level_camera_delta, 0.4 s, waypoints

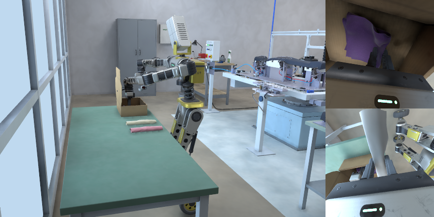R -169 428 2413, 7 97 -25, 97 0 26, 29. L -259 555 2221, 3 99 -14, -26 14 95, 16. Base. Camera 580, 0 25 97, 100 -2 0

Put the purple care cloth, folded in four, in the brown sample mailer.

R500500500500500500493 L498499508502501499500 B500500500
